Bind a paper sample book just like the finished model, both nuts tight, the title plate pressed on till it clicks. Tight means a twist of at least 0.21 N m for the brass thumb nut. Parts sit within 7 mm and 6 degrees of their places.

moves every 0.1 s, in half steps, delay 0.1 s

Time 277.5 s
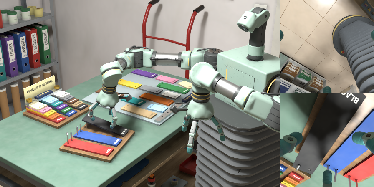C526 R457733668484598515460508409089t500448646i545526647m455526646e490684725 L546703574500600500446500584142t500582647i571459647m429459647e601657532

hold
R502500501
R498514504498498499500
R497528507496498500500
R496538509
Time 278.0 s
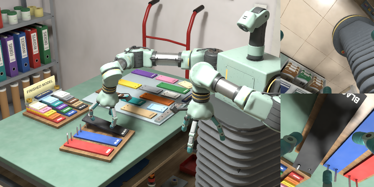C526 R457735668484598515461507408089t500448646i545526647m455526646e490686726 L547703574500600500446500584142t500582647i571459647m429459647e601657532

R496536509
R495532507
R496526505
R499518502
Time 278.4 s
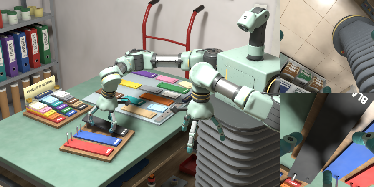C526 R455741670484598513461506408089t500448646i545526647m455526646e491690727 L546703574500600500446500584142t500582647i571459647m429459647e601657532

hold
hold
Rt500504500i497498500m504498500
Rt500512500i490494500m511494500
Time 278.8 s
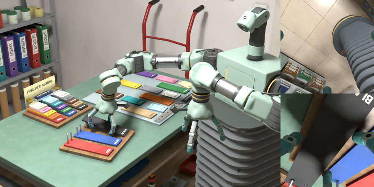C526 R455743670484598513461506408088t500448646i545526647m455526646e491691727 L546703574500600500446500584142t500582647i571459647m429459647e601657532

Rt500512500i490494500
Rt500499500i490494500m510494500
Rt500502500i499499500m501498500
Rt500506499i496496499m504496499
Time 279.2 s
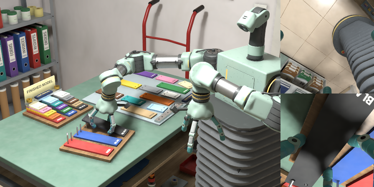C526 R455743670484598513461506408071t500452647i536522647m465522647e491691727 L546703574500600500446500584142t500582647i571459647m429459647e601657532

Rt500512498i493495498m507495498
Rm508494498
Rt500513498i492493498m508493498
Rt500513498
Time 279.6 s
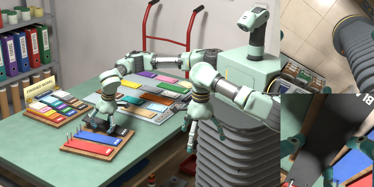C526 R455743670484598513461506408066t500454646i532521646m469521646e491691727 L546703574500600500446500584142t500582647i571459647m429459647e601657532

Ri495492498
Rt500512498m505492498
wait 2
R502492501497500497500i497492499m503492499
R502488501494500493500
R502486501491500490500
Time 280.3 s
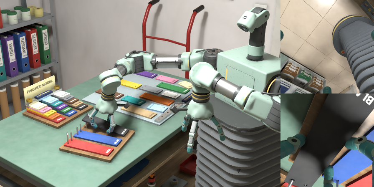C526 R455743670486598512461505408065t500454646i532521646m469521646e491690728 L546703574500600500446500584142t500582647i571459647m429459647e601657532

R502486501491500490500
R502486501491500490500
R502484501493500491500i497491498m503491498
R502484501493500491500
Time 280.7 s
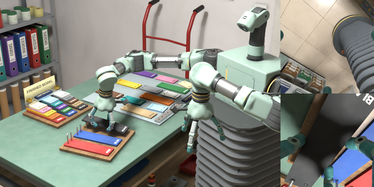C526 R455741670492599507461503408065t500454646i532521646m469521646e491690728 L546703574500600500446500584142t500582647i571459647m429459647e601657532

R502484501493500491500
R502486501492500488500
R503486499491500490500i498491499m502491499
hold
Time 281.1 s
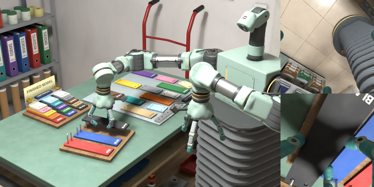C526 R455739670499600502462501408065t500453646i532520646m469520646e491690729 L546703574500600500446500584142t500582647i571459647m429459647e601657532

hold
hold
R502500501502502501500
R502506501504502502500
R502514501
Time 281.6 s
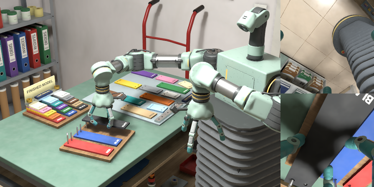C526 R455739669499600501461501408066t500453646i532520646m469520646e491690729 L546703574500600500446500584142t500582647i571459647m429459647e601657532

R503518499
R503522499
R503522499
R502522501
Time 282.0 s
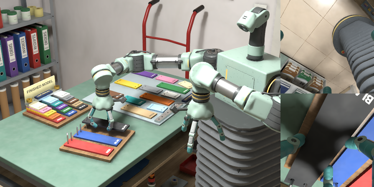C526 R455743669499600502461502408066t500453646i532520646m469520646e492692729 L546703574500600500446500584142t500582647i571459647m429459647e601657532

R502520501
R503516499
R503514499t500510499i498495499m502495499
R503508499t500503500i500498500m500498500
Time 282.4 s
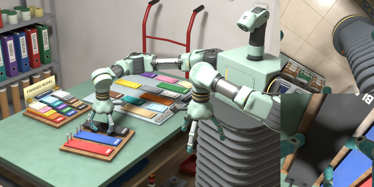C526 R455747669499600502461502408066t500453646i532520646m469520646e492694728 L546703574500600500446500584142t500582647i571459647m429459647e601657532

Rt500499500i501500500m499500500
R504500502t500498500i502501500m498501500
Rt500498500i504502500m497502500
Rt500497500i505503501m496502500
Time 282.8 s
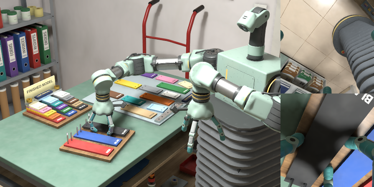C526 R455748669499600502461502408069t500450647i533521645m468521646e492694729 L547703574500600500446500584142t500582647i571459647m429459647e601657532

Rt500495500i512505501m490504501
Rt500498500i514506501
Rt500502500i515506501
R503496499i513505501
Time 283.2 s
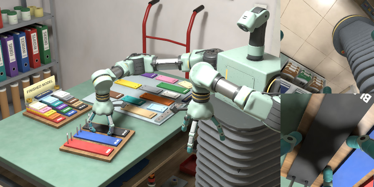C526 R455748670499600502461501408082t500447647i539523646m459525647e492694729 L546703575500600500446500584142t500582647i571459647m429459647e601657532

R503474499i511505501m499500500
R503446497t500501500
R503420499i500501500
R506410502i494497500m499500500
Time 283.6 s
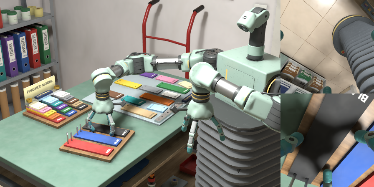C526 R455743669499600502461502408089t500449647i550528647m457525647e491690728 L546703574501600500446500584142t500582647i571459647m429459647e601657532

R517410520
R534418543500502500500i495498500
R558444579500504500500
R579470607498506499500i499500500
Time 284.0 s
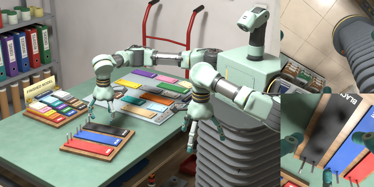C526 R458728674499600502460502408085t500450647i544526647m457525647e493683735 L546703574500600500446500584142t500582647i571459647m429459647e601657532

R592490628498506499500
R596496632498506499500
R594498631498506499500
R595498629498508499500
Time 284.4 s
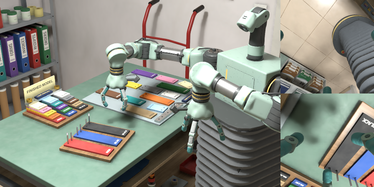C526 R473726695498600501457500410085t500450647i544526647m457525647e506683759 L547703575500600500446500584142t500582647i571459647m429459647e601657532

R595498629498508499500
R597496630498508499500m499500500
R597496630498506499500
R597496630498506499500e654474593
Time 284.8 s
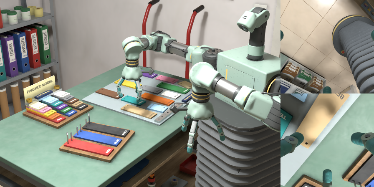C526 R490726718498600500453499412085t500450647i544526647m456525647e529679780 L546703575500600500446500584142t500582647i571459647m429459647e601657532

R595498629498506499500e666478581
R595498629498508499500e676486568
R595498629498508499500e679484550
R595496629498508499500t500499500i501500500e681486533
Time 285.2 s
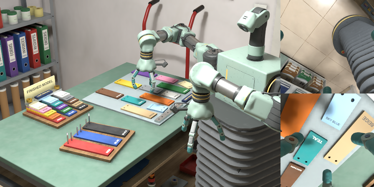C526 R506726741498600498449497414085t500450647i544526647m456525647e560676793 L546703575500600500446500584142t500582647i571459647m429459647e601657532

R596496627498506499500e678486516
R595496629497506501500
R595496629499506502500
R592502626499508502500
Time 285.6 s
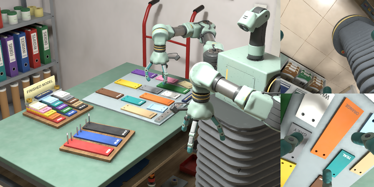C526 R523726763497600496446495416086t500449647i544526647m456525647e592673794 L546703575500600500446500584142t500582647i571459647m429459647e601657532

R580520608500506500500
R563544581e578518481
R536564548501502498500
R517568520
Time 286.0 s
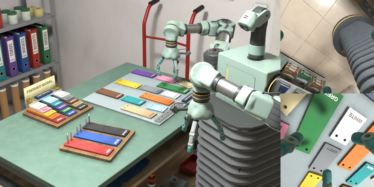C526 R536731781497600495443494418086t500449647i544526647m456525647e609675790 L547703574500600500446500584142t500582647i571459647m429459647e600657532

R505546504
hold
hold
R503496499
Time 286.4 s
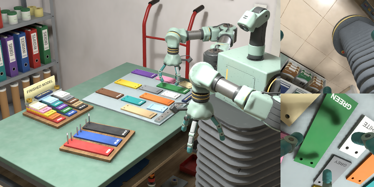C526 R537739783498600496443495418086t500449647i544526647m456525647e609678790 L546703575501600500446500584142t500582647i571459647m429459647e600657532

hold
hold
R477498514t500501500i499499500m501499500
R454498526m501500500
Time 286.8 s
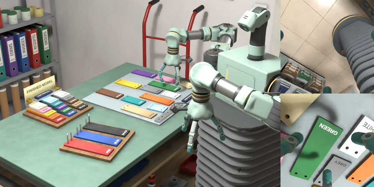C526 R537739783497600496443495418086t500449647i544526647m456525647e608678790 L546703575500600500446500584142t500582647i571459647m429459647e600657532

R439498537t500504500i494497500m506497500
R442498534t500501500i499500500m501500500
R462498523m499501500
hold
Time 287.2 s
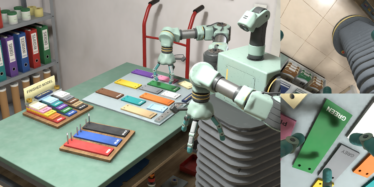C526 R527739789498600495443495418080t500451647i541524647m459524647e598677793 L546703575500600500446500584142t500582647i571459647m429459647e600657532

hold
R504496500
hold
R502502501
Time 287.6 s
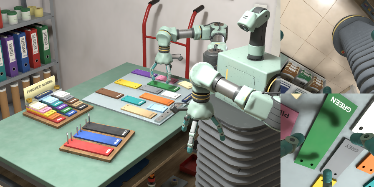C526 R526739789498600496443495418083t500451647i543525647m457525647e598677793 L547703574500600500446500584142t500582647i571459647m429459647e601657532

R497520501
R497540503e492532503
R497550503
R499546502499500502500
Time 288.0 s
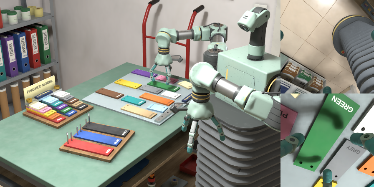C526 R525743790498600496443495418083t500451647i543525647m457525647e597681793 L546703575500600500446500584142t500582647i571459647m429459647e600657532

R502532501
R503518499
hold
hold
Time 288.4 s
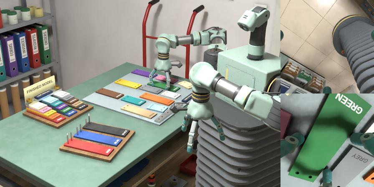C526 R525749790497600496443495418083t500451647i543525647m457525647e597684793 L546703575500600500446500584142t500582647i571459647m429459647e600657532

hold
Rt500504500i496498500m503498500
Rt500512500i490494500m510494500
Ri490494500m510494500
